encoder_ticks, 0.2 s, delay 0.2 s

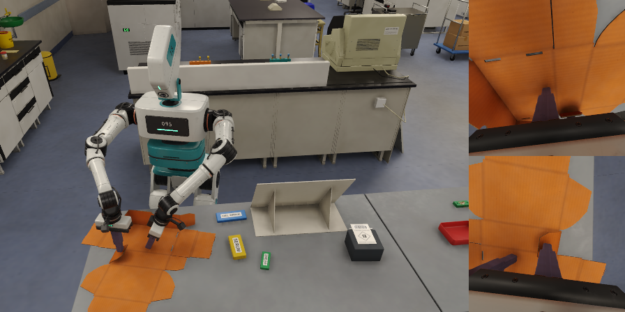R joints 90 4 -107 42 -77 78 -144, 607 -86 50, 0 0 -100, 1 -100 0, 0. L joints 97 15 -127 70 -47 43 -55, 547 12 18, 2 -42 -91, 100 2 2, 0. Torso joints 308. Base. Camera 1526 519 1164, -83 -12 -55, -15 99 1
3067,2097,827,2529,1168,2938,409,0,3148,2213,607,2849,1509,2534,1422,0,308,0,0,2048

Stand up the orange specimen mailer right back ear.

3030,2059,824,2472,1161,2919,393,0,3130,2205,604,2835,1508,2537,1414,0,307,0,0,2048
